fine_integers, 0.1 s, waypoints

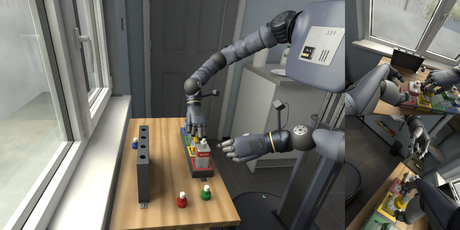R 472 -111 104, 0 -1 -100, 11 99 -1, 45, tips 14 17 124, 24 77 126, 7 77 125, -10 41 66, -21 40 58. L 447 54 180, 16 -80 -57, -98 -19 0, 16, tips 15 -25 124, 15 -69 125, 6 -43 74, -10 -40 66, -22 -39 60. Camera 776 546 556, -25 -86 -44, -97 26 3
47234,-11056,10352,1736,31333,-135,4508,1441,1661,12401,2381,7687,12582,660,7651,12538,-977,4061,6558,-2143,3987,5841,44651,5444,17951,18266,-14991,9505,1551,1516,-2535,12437,1484,-6859,12548,646,-4314,7364,-998,-4033,6608,-2156,-3926,5956

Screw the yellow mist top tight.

47251,-10806,10547,-7836,30393,-61,4629,1450,1631,12403,2383,7681,12584,662,7646,12540,-979,4062,6537,-2127,3890,5956,44638,5492,17959,18222,-15016,9495,1523,1521,-2507,12439,1484,-6755,12543,641,-4349,7366,-1001,-4038,6597,-2089,-3925,5887
